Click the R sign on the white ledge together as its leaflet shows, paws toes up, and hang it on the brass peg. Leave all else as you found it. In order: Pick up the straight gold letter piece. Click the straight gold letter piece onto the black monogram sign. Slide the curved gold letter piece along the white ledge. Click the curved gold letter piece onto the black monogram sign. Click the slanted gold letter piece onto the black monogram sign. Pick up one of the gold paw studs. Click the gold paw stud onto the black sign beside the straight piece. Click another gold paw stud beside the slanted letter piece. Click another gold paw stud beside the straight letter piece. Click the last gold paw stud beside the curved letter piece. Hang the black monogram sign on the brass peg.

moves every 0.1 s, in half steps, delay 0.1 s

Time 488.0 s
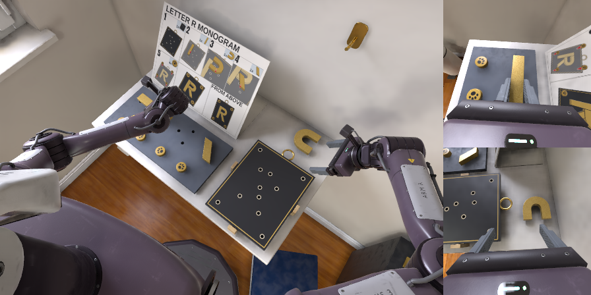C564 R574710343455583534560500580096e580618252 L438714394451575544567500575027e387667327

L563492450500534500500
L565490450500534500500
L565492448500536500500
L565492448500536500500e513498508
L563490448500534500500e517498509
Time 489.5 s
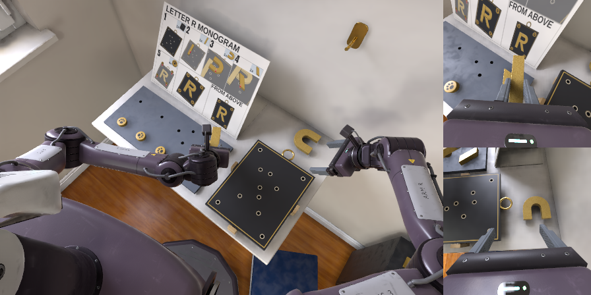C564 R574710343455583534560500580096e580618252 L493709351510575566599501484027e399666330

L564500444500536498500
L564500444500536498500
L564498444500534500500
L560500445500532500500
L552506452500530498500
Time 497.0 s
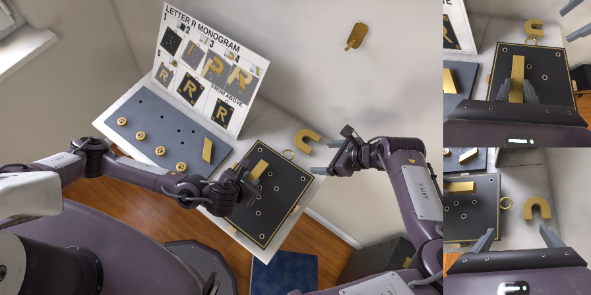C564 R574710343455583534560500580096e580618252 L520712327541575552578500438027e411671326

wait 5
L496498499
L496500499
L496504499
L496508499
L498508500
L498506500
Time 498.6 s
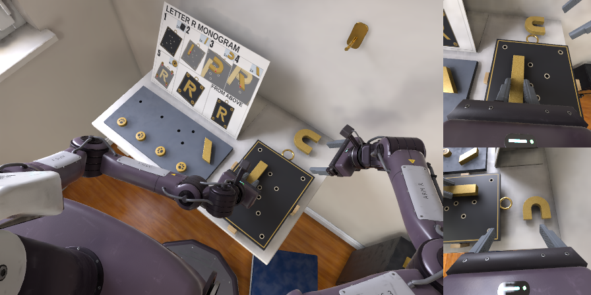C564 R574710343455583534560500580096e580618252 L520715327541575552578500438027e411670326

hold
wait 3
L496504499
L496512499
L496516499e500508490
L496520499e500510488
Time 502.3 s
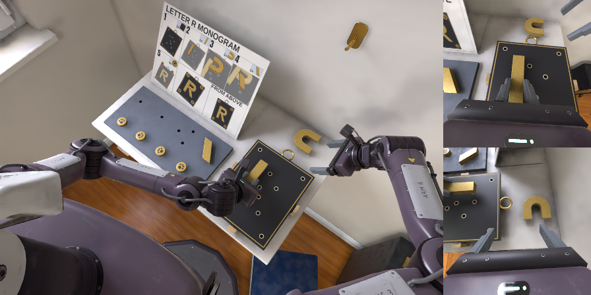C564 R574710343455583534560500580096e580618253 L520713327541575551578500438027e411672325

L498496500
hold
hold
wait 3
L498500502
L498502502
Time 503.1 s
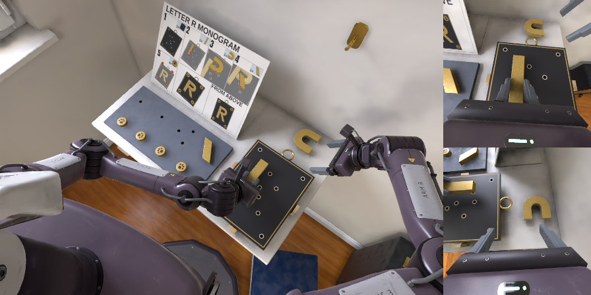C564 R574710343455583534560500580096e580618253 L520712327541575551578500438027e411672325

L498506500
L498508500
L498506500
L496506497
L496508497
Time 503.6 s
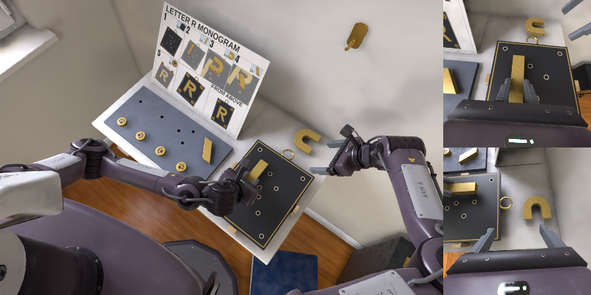C564 R574710343455583534560500580096e580618253 L520714327541575551578500438027e411672325

L498508498
L498504500
L498502500
hold
hold
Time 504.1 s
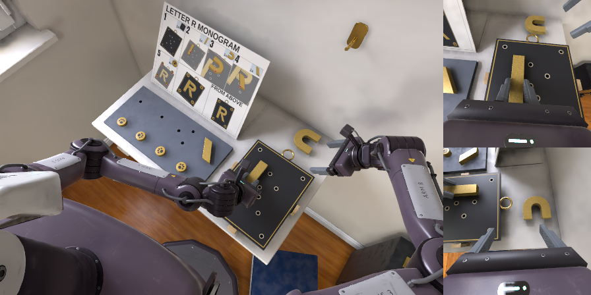C564 R574710342455583534560500580096e580618253 L520716327541575551578500438027e411671325

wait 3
L498506500
L498514500
L498516500
L496524499
L496530499
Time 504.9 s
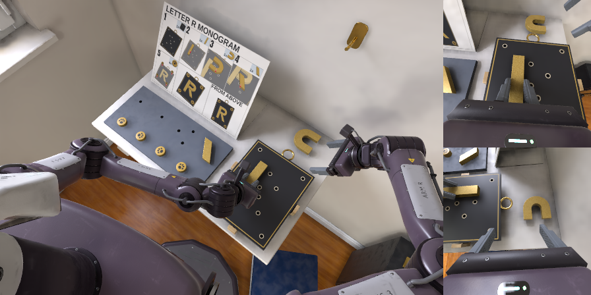C564 R574709342455583534560500580096e580618253 L520716327541575552578499438027e411671325

L498534500
hold
L496530499
L496516499
L496504499
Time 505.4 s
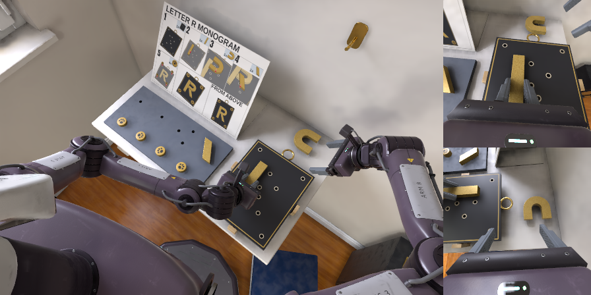C564 R574710342455583534560500580096e580618253 L520717327542574553579499438027e412670326

L496494499
L496486499
L496486497
L497490495
L498492498
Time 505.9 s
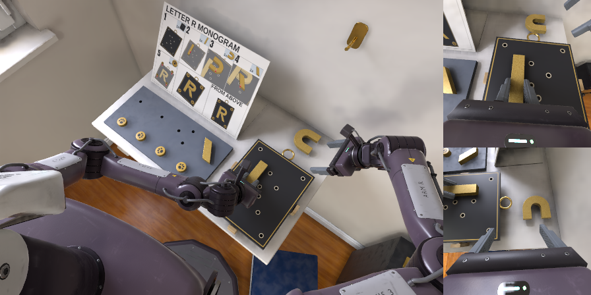C564 R574710343455583534560500580096e580618253 L520716327541576551578500438027e411672325

hold
hold
hold
hold
L496504497
L496510497500500498515
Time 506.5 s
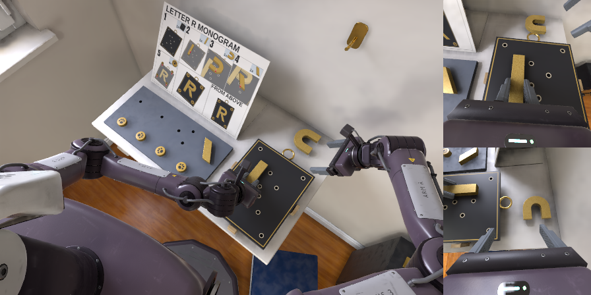C564 R574710343455583534560500580096e580618253 L520716327541575552578500438027e411671325

L498506500
hold
hold
hold
L496500497
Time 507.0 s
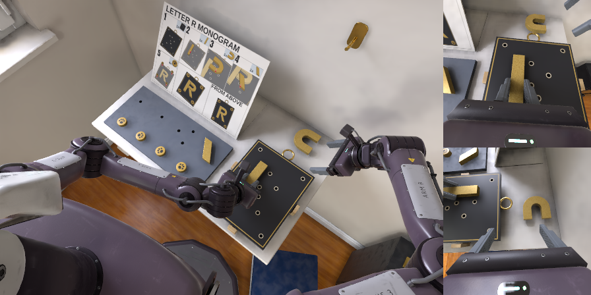C564 R574710343455583534560500580096e580618253 L520717327542575552578500438035e411671326

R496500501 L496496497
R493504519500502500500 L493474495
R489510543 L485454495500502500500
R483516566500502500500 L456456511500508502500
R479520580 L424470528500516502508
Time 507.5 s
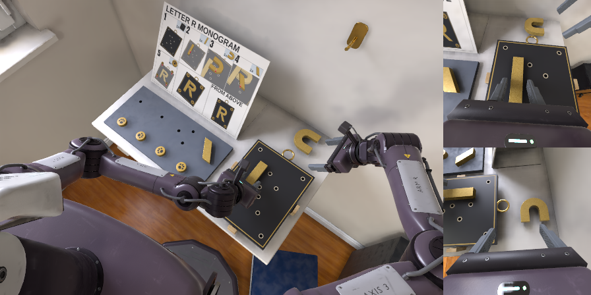C564 R573711347455583534561500579096e578619258 L519712326542575551578500437042e410671326

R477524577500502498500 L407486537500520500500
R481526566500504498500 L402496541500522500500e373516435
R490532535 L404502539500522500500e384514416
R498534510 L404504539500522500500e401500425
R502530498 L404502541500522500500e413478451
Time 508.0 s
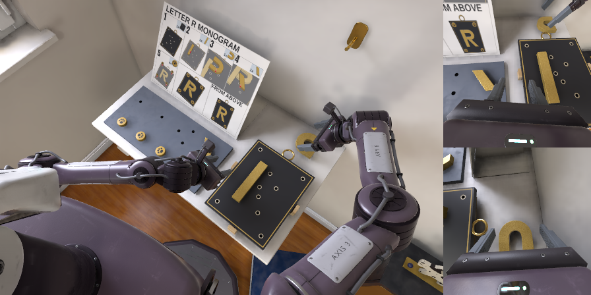C564 R569719365456583534562501578096e567627277 L496708336550576542565500424050e378674313

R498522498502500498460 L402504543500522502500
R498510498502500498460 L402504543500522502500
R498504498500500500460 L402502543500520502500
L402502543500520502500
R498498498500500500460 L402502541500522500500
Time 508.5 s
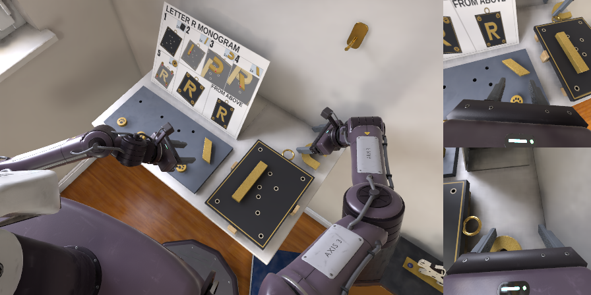C564 R569724366456583535563500578084e564630279 L469709348557576531548500412050e354659308

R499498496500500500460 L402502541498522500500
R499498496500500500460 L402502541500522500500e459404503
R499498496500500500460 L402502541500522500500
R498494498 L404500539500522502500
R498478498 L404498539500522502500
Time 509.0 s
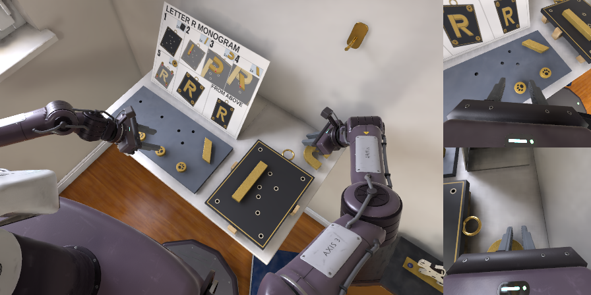C564 R569724366456583535562500578012e564630279 L442710360561577518528500404050e339630309

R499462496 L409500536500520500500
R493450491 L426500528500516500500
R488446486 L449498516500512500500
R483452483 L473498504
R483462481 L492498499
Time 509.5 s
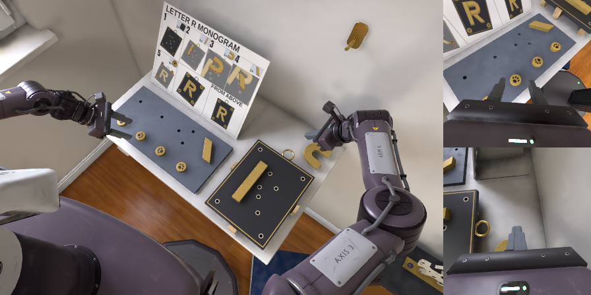C564 R568714365457583535563500578000e570624274 L421711369563577507511500401050e339613313

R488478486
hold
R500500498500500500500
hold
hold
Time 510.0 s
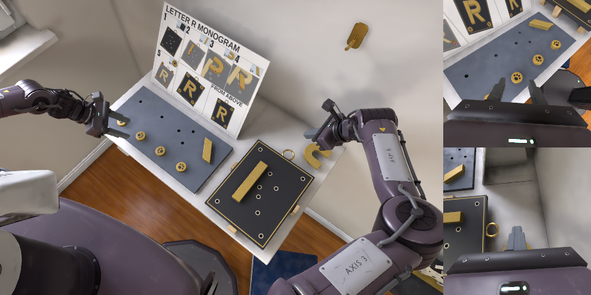C564 R565709362457583535563500578000e573621270 L420711370563577507511500401050e339613313

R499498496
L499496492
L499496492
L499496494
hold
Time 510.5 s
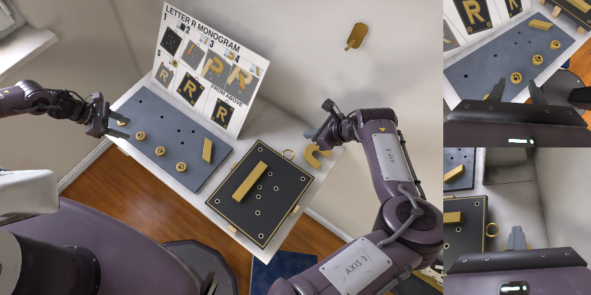C564 R565709362457583535563500578000e573621269 L420711369563577507511500401050e339612313

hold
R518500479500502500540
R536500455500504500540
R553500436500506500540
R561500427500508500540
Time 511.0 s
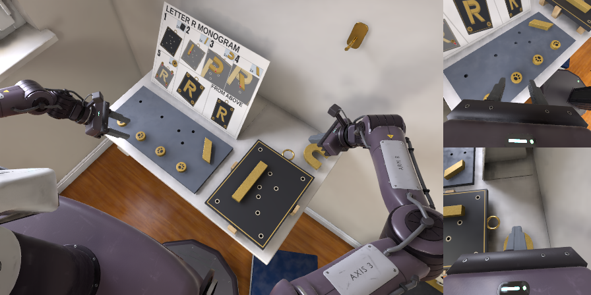C564 R570710357457583536564500577000e575620265 L420711369563577507511500401050e339612313

R553500438500506502540
R533500459500504502540
R517500481500502500540
R505498493500500500540
R501498496500500500535
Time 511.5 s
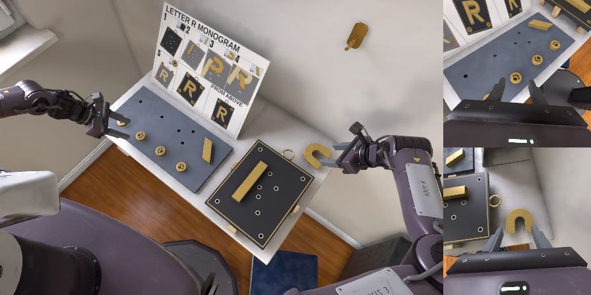C564 R581710345459583538567500574068e580619254 L420710369563577507511500401050e339612313

hold
R498498498
hold
hold
R490510511
R482524523500502500500
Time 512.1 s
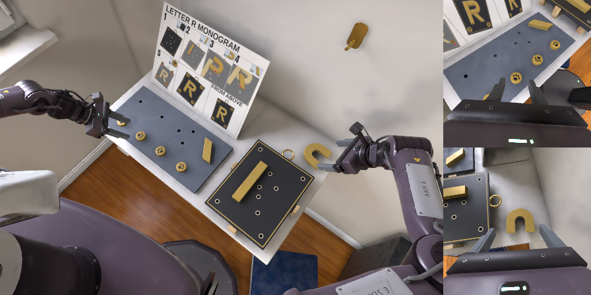C564 R580710345459583538567500574096e580619254 L420710369563577507511500401050e339612313

R477534529500504500500
R479538527502504498500
R486540514
R495536503500502500500
R500526498
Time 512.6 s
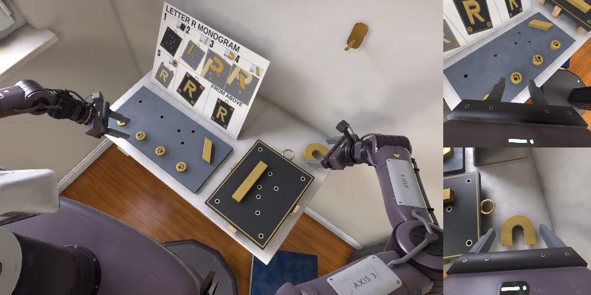C564 R576719351460583539569500572096e577625260 L420711369563577507511500401050e339612313

R500518498500500500460
R498510498500500500460
R498504498500500500460
hold
R500498498502500500460
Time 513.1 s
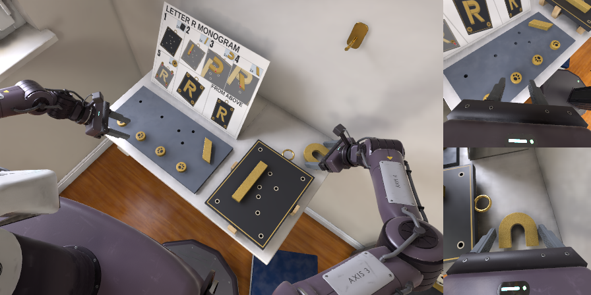C564 R576724352460583539569500572085e575627263 L420710369563577507511500401050e339612313

R501498496502500500490
R501498496500500498490
R500498498500500498490
R500496498500500500500
R498480498
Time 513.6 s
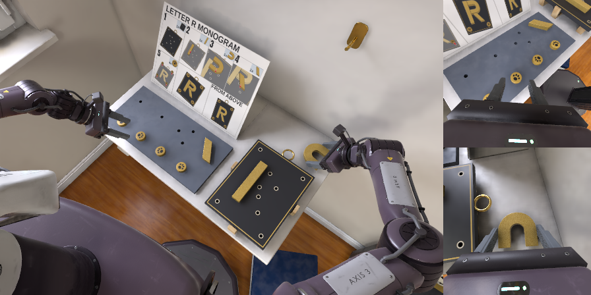C564 R576724352460583539569499572082e575627262 L420710369563577507511500401050e339612313

R496460497
R493448495
R485446491
R480454489
R480464489
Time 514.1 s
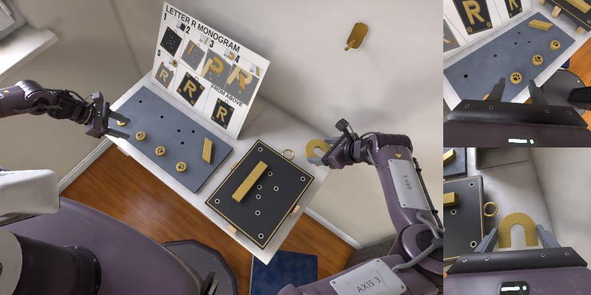C564 R574714351460583539570499572082e578622258 L420710369563577507511500401050e339612313

R485478491
hold
hold
hold
hold
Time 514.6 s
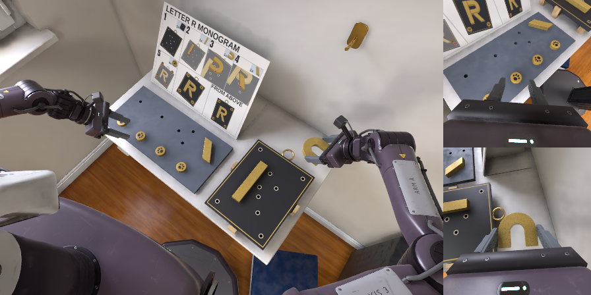C564 R571709350460583539570500572082e579620254 L420710369563577507511500401050e339612313

hold
R501498496
hold
hold
R500498498
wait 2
R496498497500510500500
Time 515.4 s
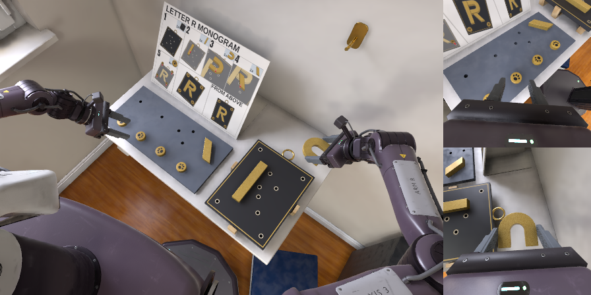C564 R571709349460583539569500572082e580620254 L420710369563577507511500401050e339612313

R493498495500520500500
R489498492500526500500
R487498492500530500500
R489498494502534500500
R489498494502536500500
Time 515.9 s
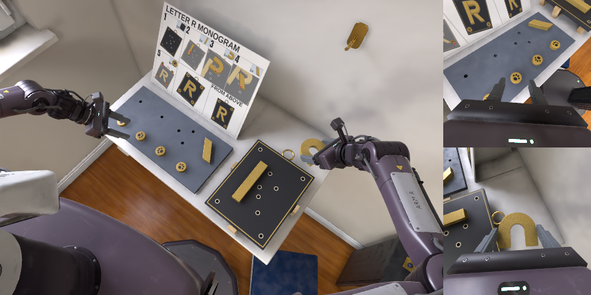C564 R569709349470583547584500555082e581621248 L420710369563577507511500401050e339612313

R487498492500536500500
R485496491500536500500
R485498491502536500500
R487498492502534500500
R487498490500534500500
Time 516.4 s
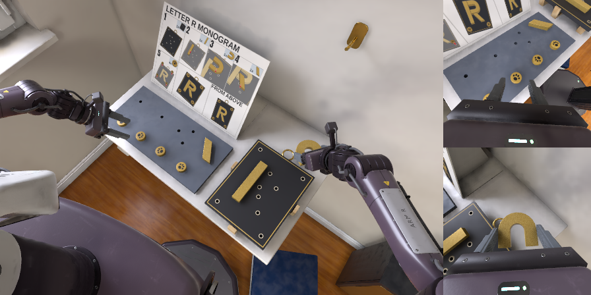C564 R565709347487583555597500523082e582622240 L420710369563577507511500401050e339612313

R487498490500536500500
R487498490500536500500 L499498496
R487498490500536498500
R487498490500536498500
R486498490500536500500
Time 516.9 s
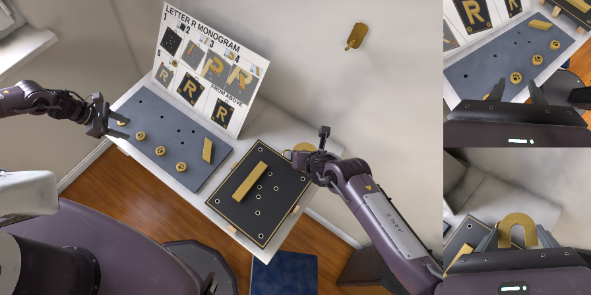C564 R562709345507583556599499489082e582624239 L420710369563577507511500401050e339612313

R486498490500534500500
R487500490500536500500
R488500488500536500500e492504539
R486498488500536500500e491504543
R486498488500536500500e487514544
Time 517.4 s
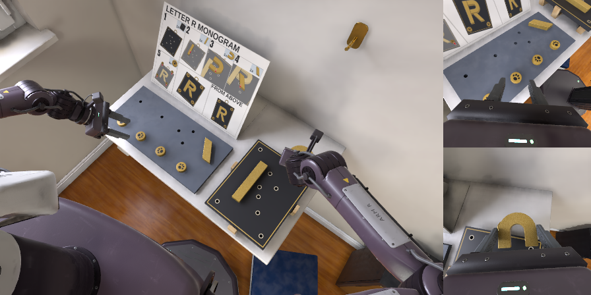C564 R558709342525583550590499456082e581626245 L420710369563577507511500401050e339612313

R486500486498536500500
R488498486500536500500
R486498488500536500500
R486498486500538500500
R486498486500538500500e466504569
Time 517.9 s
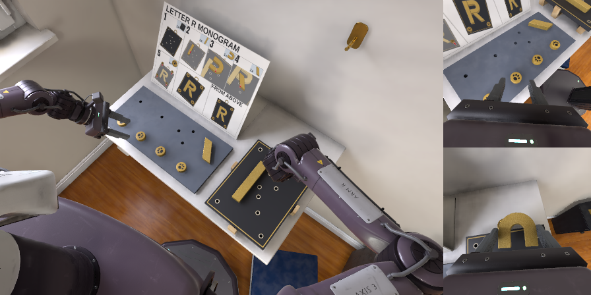C564 R554709339541583539570500428082e577631257 L420711369563577507511500401050e339612313

R482500487500536500500e466470582
R482498487500536500500e461434591
R486498486498538500500e450414593
R488496484498538500500e444420582
R489496482500538500500e443440564
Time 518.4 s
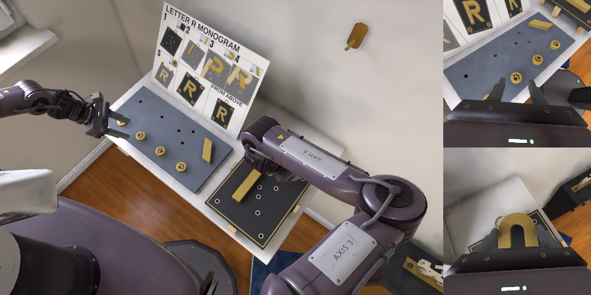C564 R550709336552582523541500409082e567620278 L420711369563577507511500401050e339612313

R489498482500538500500e445454552
R486498484500536500500e444464547
R484498485500536500500e447474540
R482498485500536500500e450480534
R482496485500536500500e452486531
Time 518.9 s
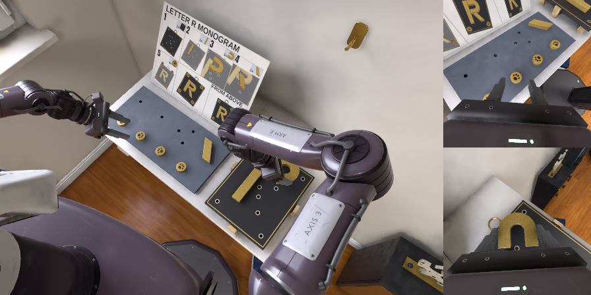C564 R546708332557582504507500400082e552607292 L420711369563577507511500401050e339611313

R483498483500536500500e455486525
R483498483500536500500e460494522
R482498485500536500500e460496520
R480498485500536500500e465496517
R480500485500536500500e467500515
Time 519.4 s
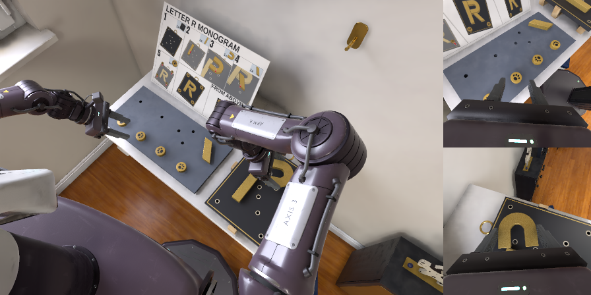C564 R541708329555582484473500404082e541604299 L420711369563577507511500401050e339612313

R482502485500536500500e469500513
R482508485500536500500e472504512
R480512485500534500500e472508512
R484512487500526500500e480514509
R489508490500518500500e487512506
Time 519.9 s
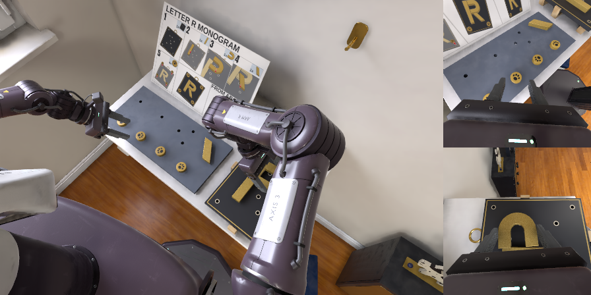C564 R535710325547582467443500418082e533604302 L420711369563577507511500401050e339612313

R495506493500510500500e487500504
Re487498504
hold
hold
hold
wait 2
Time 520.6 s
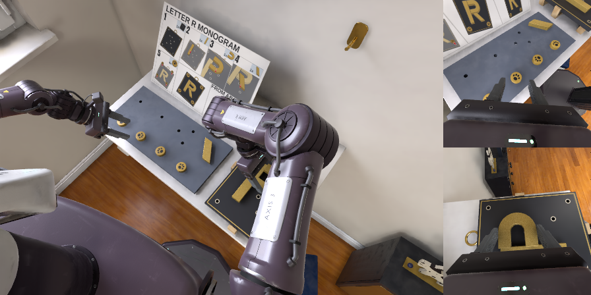C564 R534711324545582464438500422082e531604303 L420711369563577507511500401050e339612313

hold
hold
R503500496
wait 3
R503502496502502502500
R505506497504502503500
R503508496
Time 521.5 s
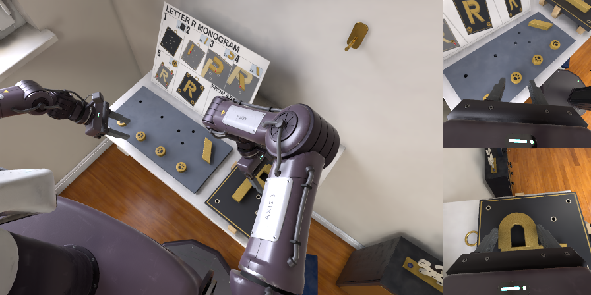C564 R534712324544582464437500422082e532604303 L420711369563577507511500401050e339612313

R501506496
R500506498
R500508498
R500508498
R503508496
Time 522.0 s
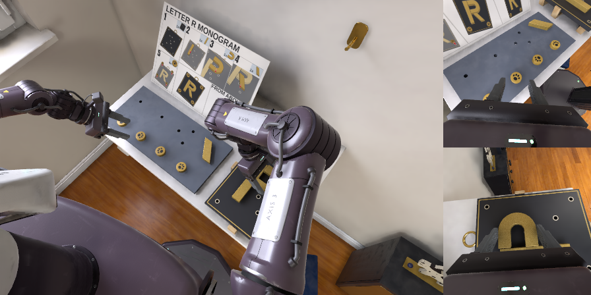C564 R535714324544583465437500422082e532606303 L420711369563577507511500401050e339612313

hold
R503504496
hold
hold
hold
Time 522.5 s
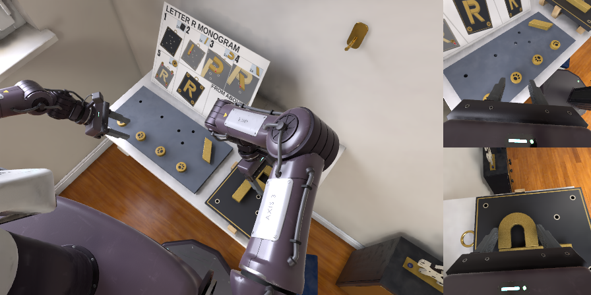C564 R534715324544583465437500422082e532607303 L420711369563577507511500401050e339612313

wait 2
R503506496
R503512496
R503516496
R503522496
R503528496
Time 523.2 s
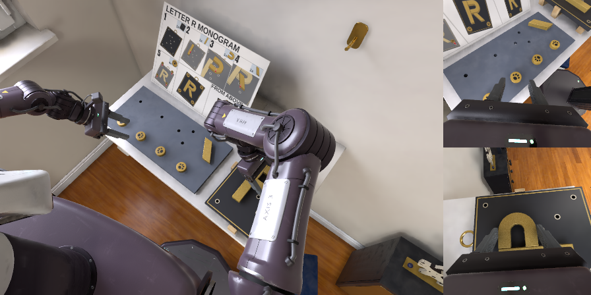C564 R534716324544582465437501422082e531608303 L419710369563577507511500401050e339612313

R503532496501500504500
hold
R503524496
R503512496
R503502496e498490500
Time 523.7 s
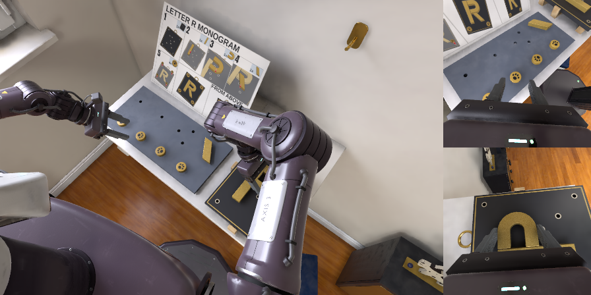C564 R534717324544582464437500423082e531609303 L419710369563577507511500401050e339613313

R503492496e502486498
R503486496e502488498
R501484496e502492498
Re496498501
hold
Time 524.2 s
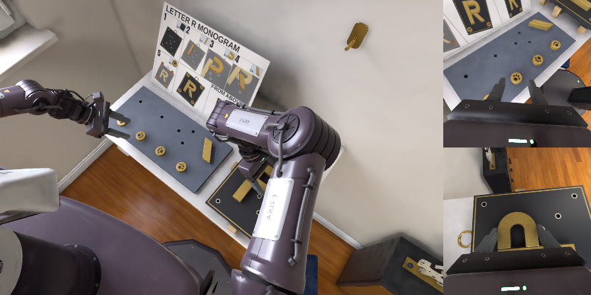C564 R535716324543583465437500422082e532606303 L420711369563578507511500401050e339611313

hold
hold
hold
hold
R500504498
R500510498500500500510
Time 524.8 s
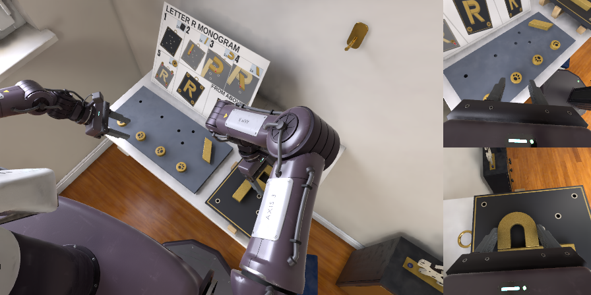C564 R535716324543583465437500422082e532606303 L420711369563577507511500401050e339611313

hold
R501500496
hold
hold
hold
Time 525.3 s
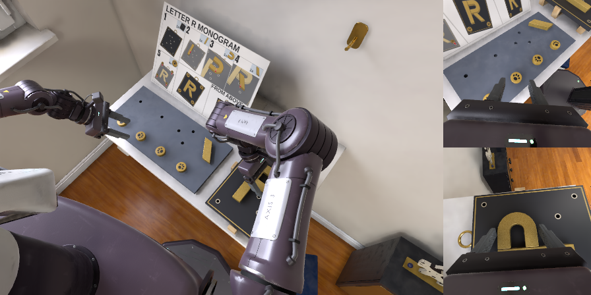C564 R535717324543583465437500422092e532608303 L420711369563577507511500401050e339611313

R500496498
R496474501
R491452503500496500500e488464500
R485454508500484500500e473454502
R478468511498470500460e461464506
